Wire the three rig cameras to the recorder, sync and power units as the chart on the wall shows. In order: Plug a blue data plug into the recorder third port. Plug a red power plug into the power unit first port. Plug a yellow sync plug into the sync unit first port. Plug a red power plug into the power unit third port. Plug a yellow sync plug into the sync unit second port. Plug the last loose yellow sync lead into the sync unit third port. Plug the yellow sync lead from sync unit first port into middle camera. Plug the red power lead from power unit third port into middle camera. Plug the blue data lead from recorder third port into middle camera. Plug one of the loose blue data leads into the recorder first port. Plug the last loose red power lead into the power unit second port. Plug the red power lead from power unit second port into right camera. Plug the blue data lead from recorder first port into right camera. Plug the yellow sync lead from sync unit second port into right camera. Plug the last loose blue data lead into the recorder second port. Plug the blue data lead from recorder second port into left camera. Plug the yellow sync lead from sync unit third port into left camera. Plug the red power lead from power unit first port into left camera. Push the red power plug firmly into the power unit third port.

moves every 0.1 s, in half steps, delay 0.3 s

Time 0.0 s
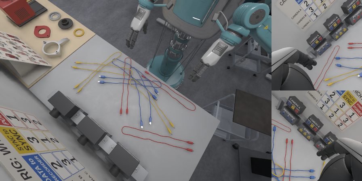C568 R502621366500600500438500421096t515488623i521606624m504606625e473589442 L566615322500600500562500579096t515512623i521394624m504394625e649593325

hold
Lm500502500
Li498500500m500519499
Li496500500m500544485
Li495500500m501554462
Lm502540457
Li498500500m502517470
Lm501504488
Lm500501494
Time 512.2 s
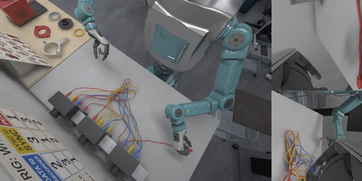C568 R451649358478572434595500469012t515527624i515567625m506543574e445605465 L569675240577554466540500592011t515472624i515435625m507457574e611654300

L512530499
hold
hold
hold
L505518498
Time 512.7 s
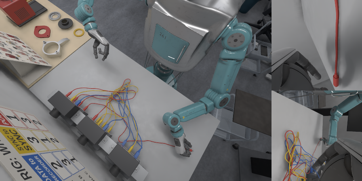C568 R451649358478572434595500469012t515527624i515567625m506543574e445605465 L576689239581554477527500596011t515472624i515435625m507457574e609657304

L511534496502500501500
L510538498
L504530500
L500522500
L498514499
hold
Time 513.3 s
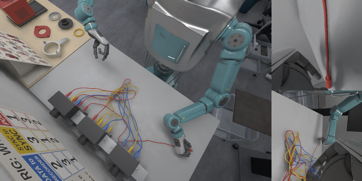C568 R451649358478572434595500469012t515527624i515567625m506543574e445605465 L577694239581554478527500596011t515472624i515435625m507457574e609658305

hold
hold
Lt500495500i500505500
hold
Li500506500
Lt500496500i501506500
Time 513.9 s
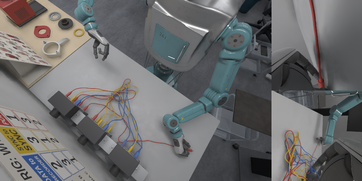C568 R451649358478572434595500469012t515527624i515567625m506543574e445605465 L577698239581555478527500596011t515472624i515435625m507457574e609658306

Lt500496500i501507500
Lt500496500i501507499
Lt501496499i501507498
Lt502487496i503515494m500500498
Lt503478491i505523489m500500497
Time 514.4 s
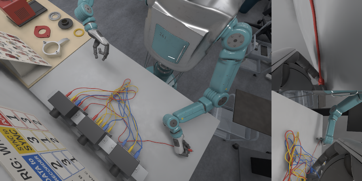C568 R451649358478572434595500469012t515527624i515567625m506543574e445605465 L577697238581555477527500596002t515466625i516441627m507457574e609658306

Lt503476490i505525488m500500497
Lt503476490i505525489m500500497
Lm500500497
Lm500500497
R500500500 Lm500500497
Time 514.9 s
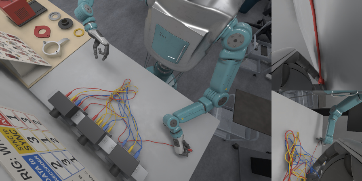C568 R451649358478572434595500469012t515527624i515567625m506543574e445605465 L577697238581554478527500596000t515465624i516443625m507457571e609658305

hold
Lm500500497
hold
hold
L500500500m500499498
L500496500
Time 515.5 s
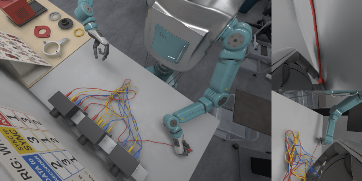C568 R451649358478572434595500469012t515527624i515567625m506543574e445605465 L577697239581555478527500596000t515464624i516443626m507456566e609658305

L500488500t503479492i504522490m500499498
L500478500t502487495i503515494
L500470500t502490497i502512496
L500464500
L501468498t502488497
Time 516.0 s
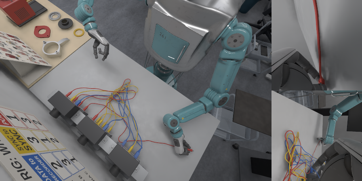C568 R451649358478572434595500469012t515527624i515567625m506543574e445605465 L577696239581555478527499596000t515465624i517443626m507455563e609658305

L501482498
L500496500
hold
hold
hold
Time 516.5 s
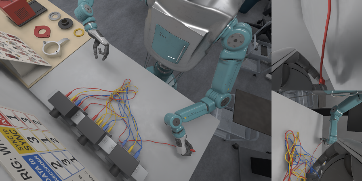C568 R451649358478572434595500469012t515527624i515567625m506543574e445605465 L577689239581555478527500596001t515465625i517443626m507455562e610657304

L495482506500506500500t502486495i502514495e511494492
L488460512500514500500t502484494i502516494
L480442519500532500500
L472432527502548501500i502517493
L464432534502556501500t502482494i503518493
L456438537500560500500t503479492i504522491
L451446539500562500500t503476490i505525489
